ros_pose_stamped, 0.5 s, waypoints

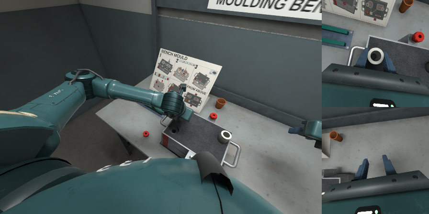R 460 -382 213, 57 -9 -82, -15 -99 1, 40. L 465 41 151, 55 -16 -82, -30 -95 -1, 38. Base. Camera 104 26 581, 63 22 -74, 33 -95 0
right_pose: {position: {x: 0.4599, y: -0.3820, z: 0.2129}, orientation: {x: 0.950, y: -0.070, z: 0.303, w: 0.026}}
right_gripper: {position: 0.0397}
left_pose: {position: {x: 0.4650, y: 0.0406, z: 0.1513}, orientation: {x: 0.942, y: -0.146, z: 0.299, w: 0.040}}
left_gripper: {position: 0.0380}
base: {forward: 0.0000, left: 0.0000, turn_left: 0.000}

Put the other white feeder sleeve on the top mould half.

right_pose: {position: {x: 0.4770, y: -0.3678, z: 0.2067}, orientation: {x: 0.950, y: -0.054, z: 0.307, w: 0.019}}
right_gripper: {position: 0.0787}
left_pose: {position: {x: 0.4653, y: 0.0407, z: 0.1503}, orientation: {x: 0.943, y: -0.145, z: 0.296, w: 0.042}}
left_gripper: {position: 0.0540}
